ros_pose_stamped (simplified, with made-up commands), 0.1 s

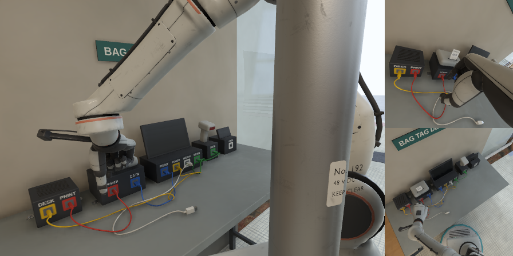R 454 401 994, 22 12 -97, 97 -10 21, 34, tips 21 27 177, 22 102 178, 9 62 106, -14 57 94, -30 56 85. Base. Camera -187 278 1268, 95 -23 -20, -24 -97 -5
pose: {position: {x: 0.4542, y: 0.4006, z: 0.9944}, orientation: {x: 0.732, y: 0.669, z: 0.125, w: 0.030}}
gripper: {position: 0.0341}
thumb: {thumb_x: 0.0212, thumb_y: 0.0268, thumb_z: 0.1767}
index: {index_x: 0.0218, index_y: 0.1022, index_z: 0.1784}
middle: {middle_x: 0.0091, middle_y: 0.0623, middle_z: 0.1058}
ring: {ring_x: -0.0141, ring_y: 0.0572, ring_z: 0.0938}
little: {little_x: -0.0299, little_y: 0.0556, little_z: 0.0847}
base: {forward: 0.0000, left: 0.0000, turn_left: 0.000}

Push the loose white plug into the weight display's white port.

pose: {position: {x: 0.4497, y: 0.3839, z: 0.9930}, orientation: {x: 0.647, y: 0.751, z: 0.133, w: 0.022}}
gripper: {position: 0.0196}
thumb: {thumb_x: 0.0212, thumb_y: 0.0369, thumb_z: 0.1767}
index: {index_x: 0.0218, index_y: 0.0891, index_z: 0.1784}
middle: {middle_x: 0.0091, middle_y: 0.0623, middle_z: 0.1059}
ring: {ring_x: -0.0142, ring_y: 0.0574, ring_z: 0.0936}
little: {little_x: -0.0295, little_y: 0.0557, little_z: 0.0847}
